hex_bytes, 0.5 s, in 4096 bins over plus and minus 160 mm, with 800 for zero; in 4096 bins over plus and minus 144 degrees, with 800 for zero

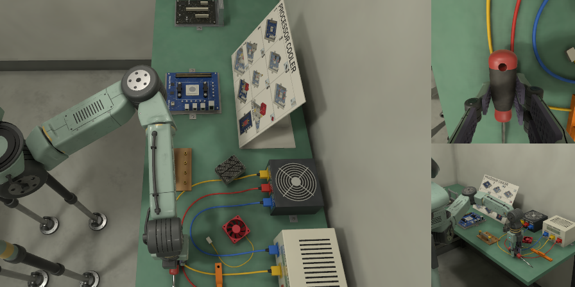R -82 916 151, 0 100 0, 100 0 1, 31. Camera 1745, 3 87 48, 100 -3 0

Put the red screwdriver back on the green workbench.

8047FD7FC800800800A1F
